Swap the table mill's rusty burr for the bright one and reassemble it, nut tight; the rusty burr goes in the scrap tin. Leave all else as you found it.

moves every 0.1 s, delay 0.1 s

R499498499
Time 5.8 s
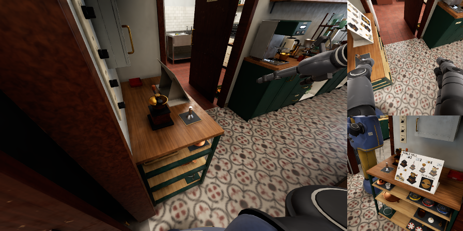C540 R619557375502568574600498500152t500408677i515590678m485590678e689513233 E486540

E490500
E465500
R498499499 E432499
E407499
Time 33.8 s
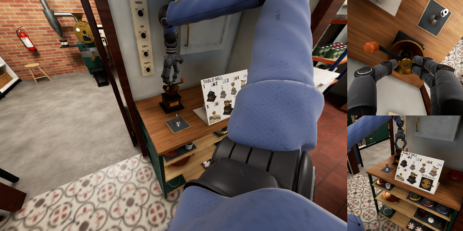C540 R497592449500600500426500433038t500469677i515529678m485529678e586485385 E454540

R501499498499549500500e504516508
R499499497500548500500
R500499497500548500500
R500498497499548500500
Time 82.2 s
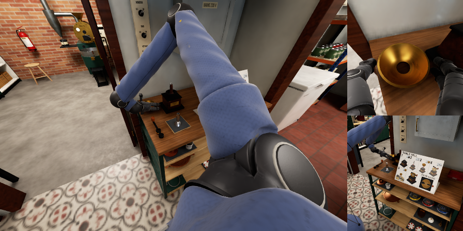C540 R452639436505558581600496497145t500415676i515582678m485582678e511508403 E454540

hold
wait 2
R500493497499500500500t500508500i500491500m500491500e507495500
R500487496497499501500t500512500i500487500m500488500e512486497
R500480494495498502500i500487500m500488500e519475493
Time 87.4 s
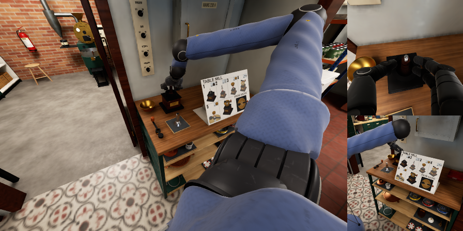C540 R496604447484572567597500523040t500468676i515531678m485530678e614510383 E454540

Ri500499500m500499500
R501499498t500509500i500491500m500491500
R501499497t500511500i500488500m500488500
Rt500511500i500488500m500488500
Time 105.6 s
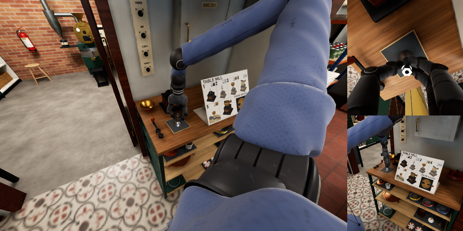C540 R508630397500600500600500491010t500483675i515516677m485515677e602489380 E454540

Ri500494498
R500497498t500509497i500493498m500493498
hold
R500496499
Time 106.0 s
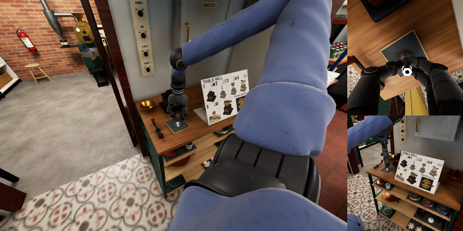C540 R508630396500600500600500491009t500484675i515516677m485514677e602489380 E454540

R500494499t500510496i500492497
R500490499
R500485499
R498473503t500511496i500490497m500491497
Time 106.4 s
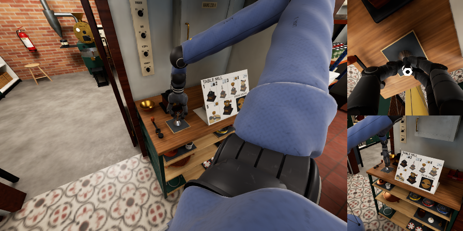C540 R508626397500600500600500491008t500484675i515515678m485514677e603487378 E454540

R496460510t500509496i500491497m500492497
R494456520500501500500t500511496i500490497m500491497
R492457529t500513495i500489496m500490496
R491459533t500515494i500488495m500488495
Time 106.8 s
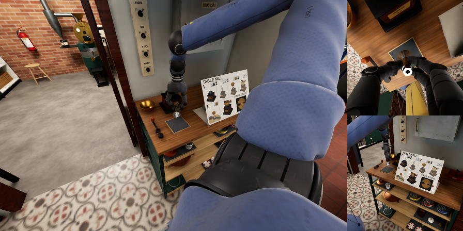C540 R506610406500600500600500490008t500484676i515515678m485514677e602479373 E454540

R490459534
R490459533t500514494
R490459532500501500500
R491459532
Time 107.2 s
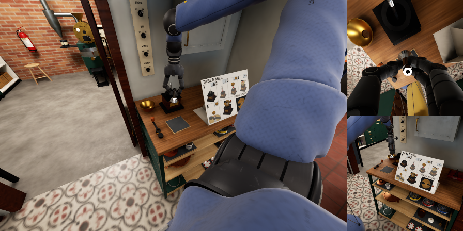C540 R502595419500600499600500490007t500484676i515515678m485514677e596472371 E454540

R491459533
R491462533
R491467532501501500500
R492476526
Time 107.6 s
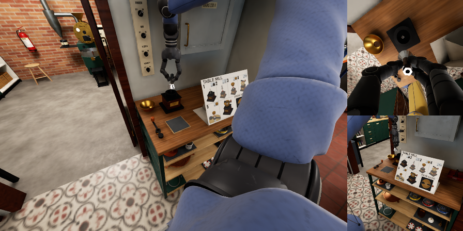C540 R497577436500600499599500489007t500484676i515515678m485514677e583462368 E454540

R494485519
R498492509
R500496501
hold
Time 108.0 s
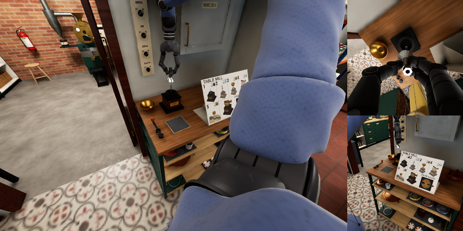C540 R495574441500600499599500489007t500484676i515515678m485514677e579461368 E454540

hold
hold
R500499505501498500500
R501500512502496499500
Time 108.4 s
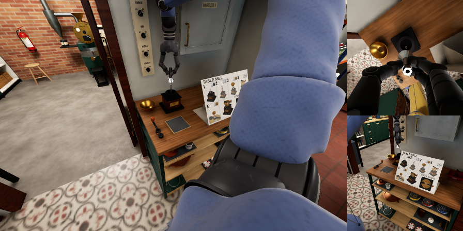C540 R495574443500600500599500490007t500484676i515515678m485514677e578461369 E454540

R501502515502495499500e489506510
R500504514501496499500e494512514
R501506507501498499500e500515515
R501506501e504514512
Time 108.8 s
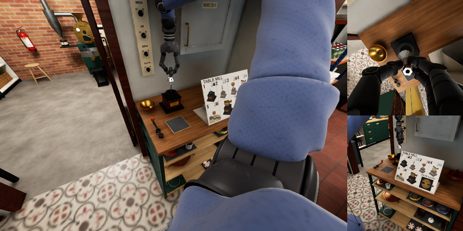C540 R496576448502600501600498495007t500484676i515515678m485514677e576463372 E454540

hold
R500498497
hold
hold
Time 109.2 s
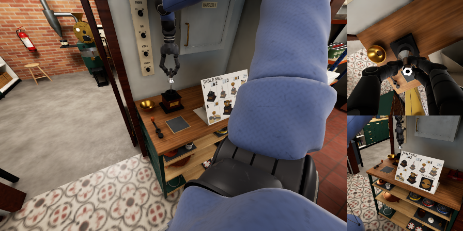C540 R496578448502600502600498495007t500484676i515515678m485514677e577465374 E454540

hold
hold
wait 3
R500498498
R500500498
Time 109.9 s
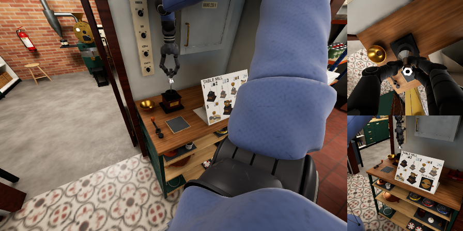C540 R496578448502600502600498495007t500484676i515515678m485514677e577466374 E454540

R500503499
R500505499
R500506498
R500505498
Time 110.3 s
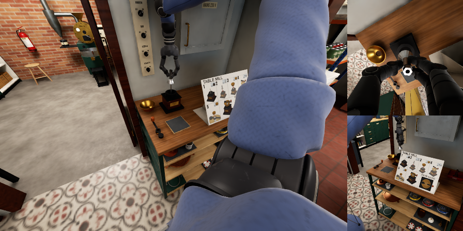C540 R496581448502600502600498495007t500484676i515515678m485514677e577467375 E454540

R500502498
hold
hold
hold
hold
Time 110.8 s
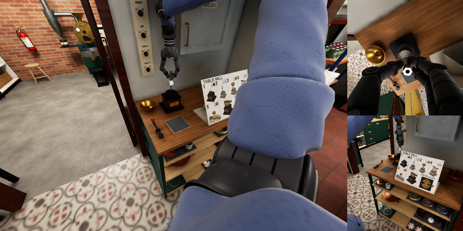C540 R496582448502600502600498495007t500484676i515515678m485514677e578467375 E454540

R500505499
R500514499
R500523498
R500528498
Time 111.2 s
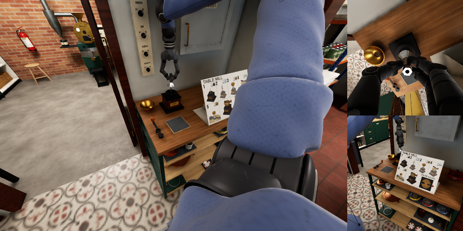C540 R496589448502600502600498495007t500484676i515515678m485514677e578470378 E454540

R500530499
R499528499
R500522498
R500516498e502514510
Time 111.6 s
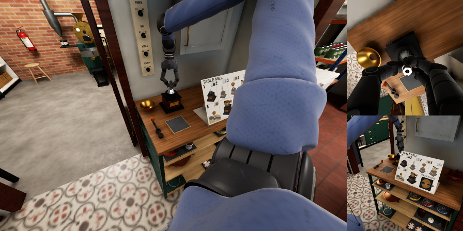C540 R496602448502600502600498495007t500484676i515515678m485514677e577475382 E454540

R500510498
R500507498
R500503498
hold
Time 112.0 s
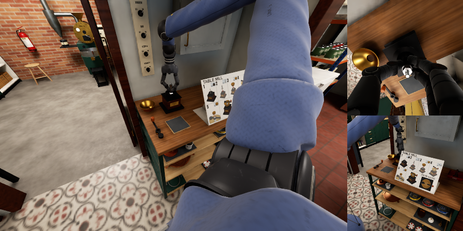C540 R495606448502600502600498495007t500484676i515515677m485513677e578478384 E454540

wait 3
R500499499t500507497i500494498m500494498
Rt500501500i500499500m500499500
Rt500499500i500502500m500501500
Rt500498500i500503500m500503500
Rt500497500i500504500m500504500
Rt500492500i500509500m500509500
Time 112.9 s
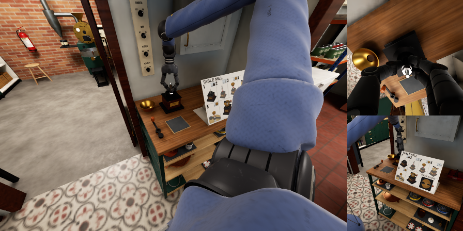C540 R496606448502600502600498495012t500482676i515517678m485516677e578478384 E454540

Rt500486500i500513500m500515500
Rt500489500m500512501
Rm500507501
hold
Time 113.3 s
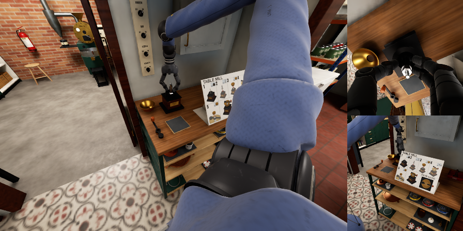C540 R496606448502600502600498495038t500469676i515529678m485529678e578478384 E454540

hold
hold
R500492498t500491500i500509500m500509500
R500485498t500483500i500517500m500517500
R500476498t500476500i500524500m500524500
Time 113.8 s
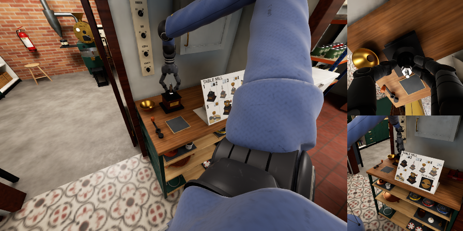C540 R496605448502600502600498495044t500466676i515532678m485532678e578478383 E454540

R500471498t500474500i500526500m500527500
R500468498t500473500i500527500m500527500
R498469497t500479500i500524500m500524499
R489468493504500500500t500485500
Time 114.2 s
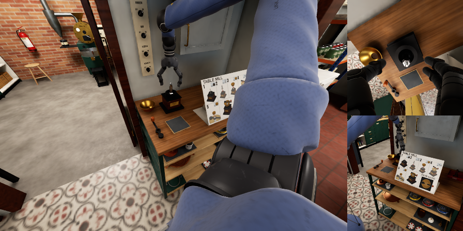C540 R496592448502600502600499495114t500431677i515567679m485567679e578471378 E454540

R477469488509500500500t500491500
R463480481513500499500m500503500e487488494
R453494477516499499500e482498504
R452511478517499499500t500501500e479507513
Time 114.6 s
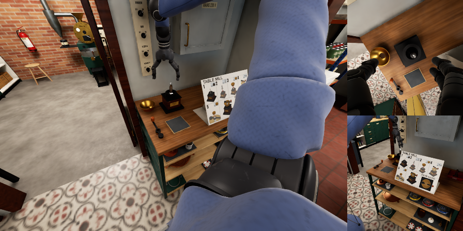C540 R483583443502598517600499495137t500419677i515578678m485579678e573465375 E454540

R458524481518500500500e476515520
R465536483518500500500e472519524
R472543485518499500500e462515521
R474547486518499500500e448510516
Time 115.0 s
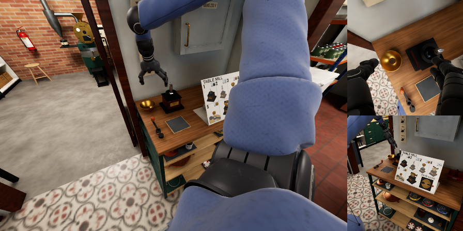C540 R466595436503590543600499496136t500420677i515578678m485579678e558470383 E454540

R475546486518499500500e437509513
R479540488516500500500e437511511
R483533491513500500500e444517511
R486529492512499500500e455530518
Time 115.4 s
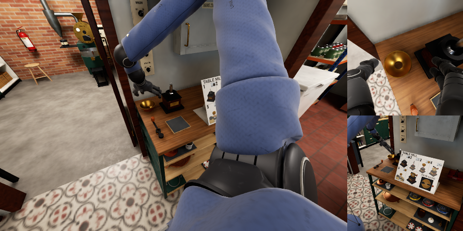C540 R457612432503579561600500496136t500420677i515578678m485579678e537472386 E454540

R488525492510499500500e468540523
R490520493508500500500e477539522
R495510496e487525513
hold
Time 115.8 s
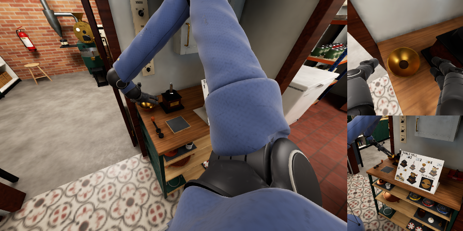C540 R451624429502569572600500497136t500420677i515578678m485579678e520487394 E454540

R500498498
hold
hold
hold
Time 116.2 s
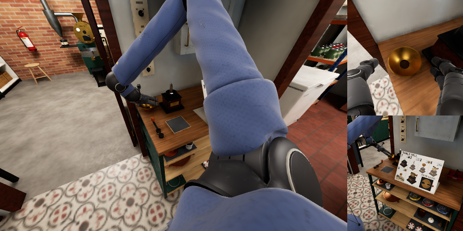C540 R451624429502568573600500497136t500420677i515578678m485579678e520487394 E454540

hold
hold
hold
R501507503
R501516508
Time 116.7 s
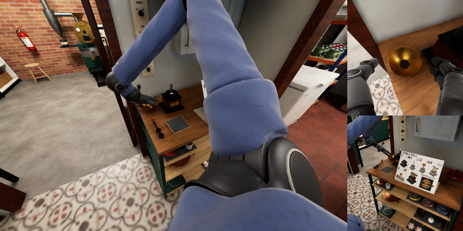C540 R451625429502568573600500497136t500420677i515578678m485579678e519488395 E454540

R501524512
R501526514
R501522511e500522511
R501515507
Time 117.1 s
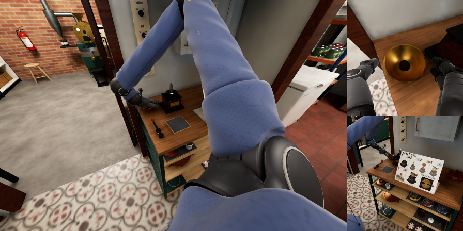C540 R452636435503569573600500496136t500420677i515578678m485579678e518496399 E454540

R501507503
hold
hold
hold
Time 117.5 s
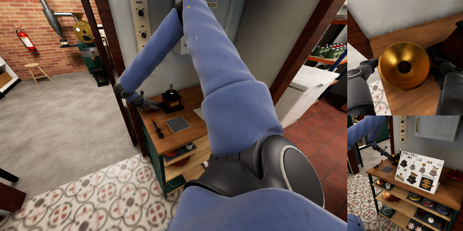C540 R452639436502568573600500497136t500420677i515578678m485579678e518497399 E454540

hold
Rt500508500i500492500m500492500
Rt500512500i500489500m500488500
Ri500489500m500488500
Rt500507500i500489500m500488500
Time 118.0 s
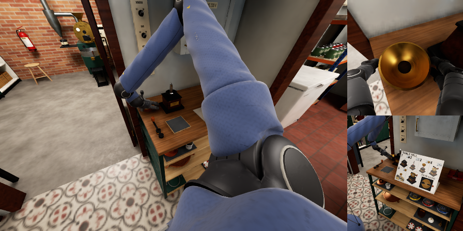C540 R452639437502569573600500497118t500429677i515570678m485570678e518498400 E454540

Rt500504500i500489500m500488500
Rt500505500i500489500m500488500
Rt500496500i500501500m500500501
Rt500499500i500499500m500501500
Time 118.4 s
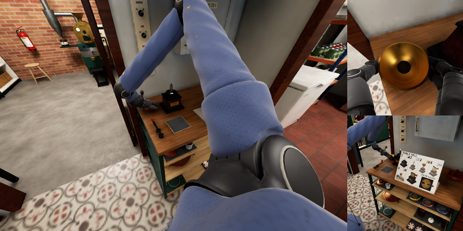C540 R452639437502569573600500497104t500433677i515562678m485556678e518498400 E454540

Rt500504501i500496500m500499500
Rt500507501i500494500m500496500
R500494499
R500487498t500510500i500488500m500493500
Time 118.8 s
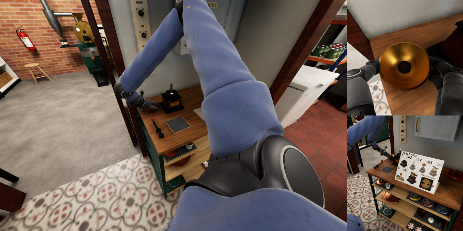C540 R452638437502568573600500497104t500433677i515564678m485555679e518497399 E454540

R502476498500499500500
R505463499500498500500i500487500
R510455500500497500500e539481494
R516451501500496500500e550483494
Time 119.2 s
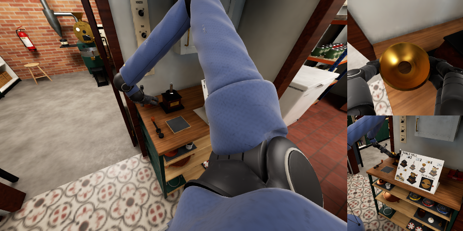C540 R454624437500568573600500500101t500435676i515563678m485553678e529489397 E454540

R520452502500496500500e557485493
R521452503500495500500e560488491
R521451503500495499500e561491489
R521451503500495500500
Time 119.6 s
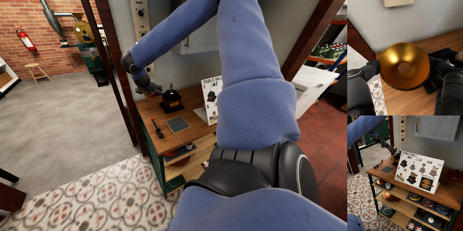C540 R463604439495569573600500507101t500435676i515563678m485553678e555482392 E454540

R523453503500495500500
R527455504501496500500
R534462506501496500500e568519489
R541471508500495500500e576535491
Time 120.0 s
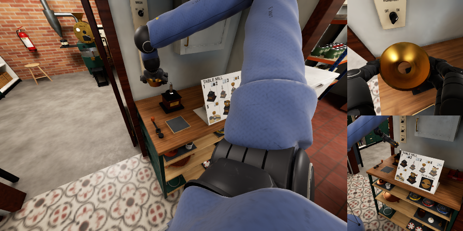C540 R472587441490568572599500514101t500435676i515563678m485553678e575481387 E454540

R543483509500495500500e572546493
R541493508500496500500
R536501506500497499500
R528503504501498499500e540541494
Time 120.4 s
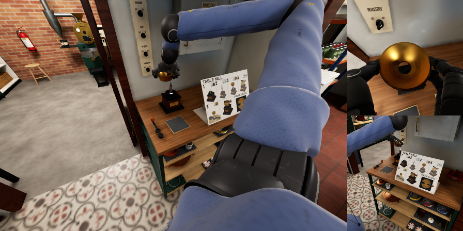C540 R492581446484569571598501521101t500435676i515563678m485553678e611505383 E454540

R519503502501498500500e528527492
R509501500e516513494
Re505507499
R500498499500501499500
